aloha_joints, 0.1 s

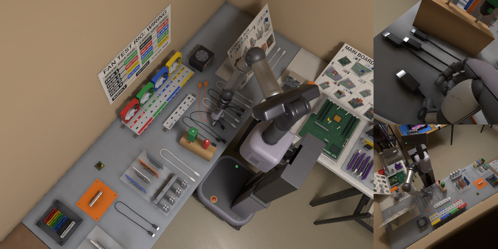R joints 108 32 9 113 40 -22 -136, 304 -110 806, -30 7 -95, 24 97 0, 13, tips 14 22 91, 14 58 92, 5 36 62, -8 34 56. Torso joints 826. Base. Camera 123 560 2443, 18 -32 -93, -80 -60 5
[1.894, 0.567, 0.165, 1.976, 0.704, -0.383, -2.371, 0.16, 0.014, 0.022, 0.091, 0.014, 0.058, 0.092, 0.005, 0.036, 0.062, -0.008, 0.034, 0.056, 0.826, 0.000, 0.000, 0.000]

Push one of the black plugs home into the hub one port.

[1.971, 0.460, 0.088, 1.952, 0.684, -0.559, -2.220, 0.15, 0.014, 0.022, 0.091, 0.014, 0.058, 0.092, 0.005, 0.037, 0.062, -0.008, 0.034, 0.056, 0.826, 0.000, 0.000, 0.000]
